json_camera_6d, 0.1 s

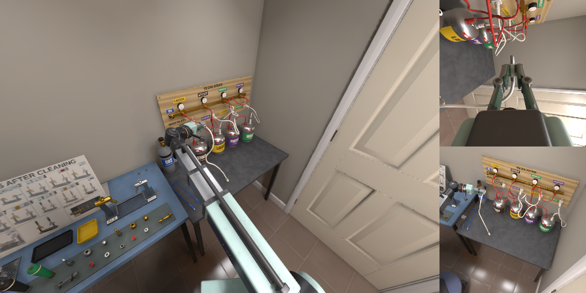R -100 -121 853, 52 -35 78, 20 -84 -51, 14. Head -4 38. Camera 865, 0 -79 -62
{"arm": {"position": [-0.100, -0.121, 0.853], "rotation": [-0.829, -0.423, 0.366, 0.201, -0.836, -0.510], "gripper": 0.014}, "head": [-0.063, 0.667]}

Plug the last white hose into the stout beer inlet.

{"arm": {"position": [-0.098, -0.099, 0.913], "rotation": [-0.841, -0.388, 0.376, 0.165, -0.848, -0.504], "gripper": 0.000}, "head": [-0.066, 0.668]}
